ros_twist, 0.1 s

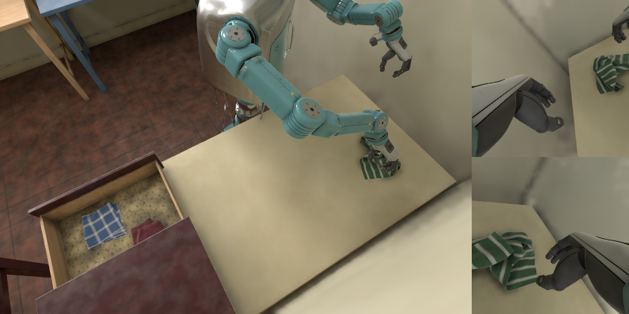R 630 -198 99, 0 0 -100, 97 -24 0, 40, tips 15 19 125, 21 74 126, 4 74 125. L 547 130 236, 0 0 -100, -100 9 0, 34, tips 15 -22 125, 21 -71 126, 4 -72 125. Base. Camera 356 -821 1005, -23 41 -89, 90 43 -3

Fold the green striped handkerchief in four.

right_twist: {linear: {x: 0.012, y: -0.010, z: -0.062}, angular: {x: 0.00, y: -0.01, z: -0.11}}
right_gripper: {position: 0.040}
right_thumb: {thumb_x: 0.000, thumb_y: 0.000, thumb_z: 0.000}
right_index: {index_x: 0.000, index_y: 0.000, index_z: 0.000}
right_middle: {middle_x: 0.000, middle_y: 0.000, middle_z: 0.000}
left_twist: {linear: {x: 0.000, y: 0.000, z: 0.000}, angular: {x: 0.00, y: 0.00, z: 0.00}}
left_gripper: {position: 0.035}
left_thumb: {thumb_x: 0.000, thumb_y: 0.000, thumb_z: 0.000}
left_index: {index_x: 0.000, index_y: 0.000, index_z: 0.000}
left_middle: {middle_x: 0.000, middle_y: 0.000, middle_z: 0.000}
cmd_vel: {linear: {x: 0.000, y: 0.000}, angular: {z: 0.00}}
